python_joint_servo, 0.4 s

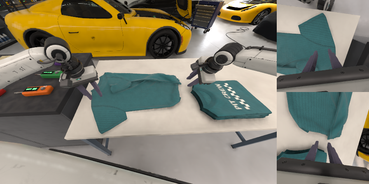R joints 98 40 -105 86 81 -60 -50, 633 -215 116, 43 7 -90, 89 15 43, 37. L joints 65 69 -59 121 -97 95 79, 408 305 123, 12 -4 -99, -51 86 -9, 43. Torso joints 343. Base. Head 11 49. Camera 147 16 509, 65 13 -75, 20 -98 0
right.servo_j([1.710, 0.703, -1.836, 1.499, 1.405, -1.047, -0.868])
right.gripper.move(0.037)
left.servo_j([1.133, 1.203, -1.021, 2.107, -1.696, 1.660, 1.385])
left.gripper.move(0.043)
torso.move(0.343)
base.move(0.000, 0.000, 0.000)
head.move(0.200, 0.852)

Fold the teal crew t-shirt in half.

right.servo_j([1.706, 0.666, -1.829, 1.446, 1.474, -1.115, -0.915])
left.servo_j([1.171, 1.141, -1.056, 2.085, -1.655, 1.755, 1.131])
